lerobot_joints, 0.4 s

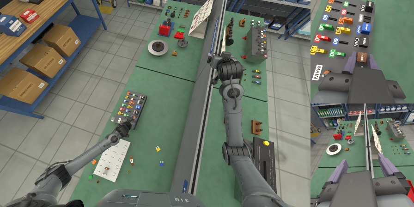R joints 25 20 -11 105 0 -70 21, 684 -314 512, 85 -19 -49, -16 -98 9, 94. L joints 0 36 -50 89 6 -30 41, 425 193 70, 62 -17 -77, -26 -96 0, 37. Torso joints 716. Base. Camera 216 3 973, 36 2 -93, 6 -100 0
{"right_j1.pos": 25.2, "right_j2.pos": 20.5, "right_j3.pos": -10.6, "right_j4.pos": 104.8, "right_j5.pos": -0.2, "right_j6.pos": -69.9, "right_j7.pos": 20.5, "right_grip.pos": 100, "left_j1.pos": -0.5, "left_j2.pos": 35.7, "left_j3.pos": -49.6, "left_j4.pos": 89.0, "left_j5.pos": 6.4, "left_j6.pos": -30.2, "left_j7.pos": 41.4, "left_grip.pos": 39, "t1.pos": 716.3, "forward.pos": 0.0, "left.pos": 0.0, "turn_left.pos": 0.0}

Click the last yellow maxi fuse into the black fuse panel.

{"right_j1.pos": 25.2, "right_j2.pos": 20.5, "right_j3.pos": -10.7, "right_j4.pos": 104.8, "right_j5.pos": -0.1, "right_j6.pos": -69.8, "right_j7.pos": 20.5, "right_grip.pos": 100, "left_j1.pos": -0.7, "left_j2.pos": 36.3, "left_j3.pos": -49.2, "left_j4.pos": 90.5, "left_j5.pos": 5.9, "left_j6.pos": -31.3, "left_j7.pos": 41.7, "left_grip.pos": 39, "t1.pos": 716.3, "forward.pos": 0.0, "left.pos": 0.1, "turn_left.pos": 0.0}
